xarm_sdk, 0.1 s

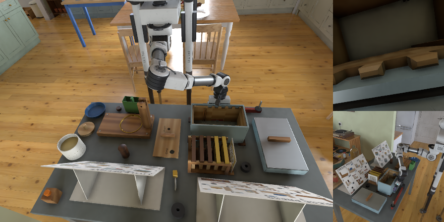R 501 339 32, 26 0 -97, 1 -100 0, 94. Base. Camera 1217 195 848, -66 -14 -74, -13 99 -8
arm.set_servo_cartesian([500.5, 338.5, 31.6, 179.8, -14.8, 0.6])
arm.set_gripper_position(724)
base.move(0.0, 0.0, 0.0)

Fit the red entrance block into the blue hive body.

arm.set_servo_cartesian([500.8, 338.5, 31.4, 179.8, -14.8, 0.6])
arm.set_gripper_position(756)
base.move(-0.1, 0.0, 0.0)
